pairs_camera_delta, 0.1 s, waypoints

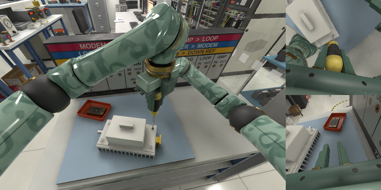R -4 -22 547, -86 47 18, -22 -68 70, 20. L 40 28 369, 0 72 69, 78 -44 45, 29. Base. Head -7 44. Camera 494, 0 -72 -70

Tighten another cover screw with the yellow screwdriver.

R: position x=+0 y=-1 z=+0 rotation rx=+0.0 ry=+0.1 rz=-0.3 | L: position x=+0 y=-3 z=-3 rotation rx=-0.5 ry=-3.0 rz=-3.0 grip=-29 | base forward=+0 left=+0 turn_left=+0.0 | head pan=-0.4 tilt=+0.1
